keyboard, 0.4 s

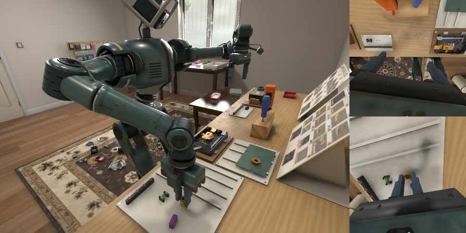R 9 417 358, 1 100 0, 79 0 -61, 19. L 307 209 883, -1 100 1, -77 0 -64, 110. Base. Camera 454, -1 42 91, 100 3 0

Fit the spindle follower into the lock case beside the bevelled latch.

R> d16 r34 w41 x19
